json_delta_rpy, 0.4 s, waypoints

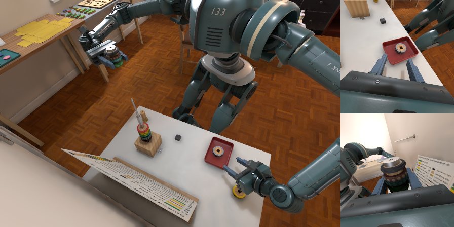R 451 -87 391, -19 98 -1, 98 19 0, 49. L 288 377 86, -10 -78 -61, -99 13 0, 54. Base. Camera 580 454 728, -31 -53 -79, -80 59 -8

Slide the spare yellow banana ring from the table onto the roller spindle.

{"right": {"position": {"x": -0.2, "y": 0.1, "z": 0.5}, "grip": 0.35}, "left": {"position": {"x": 31.7, "y": 90.5, "z": -25.4}, "rotation": {"roll": -0.1, "pitch": 0.3, "yaw": -2.7}, "grip": 0.50}, "base": {"forward": -0.1, "left": -0.1, "turn_left": 0.0}}
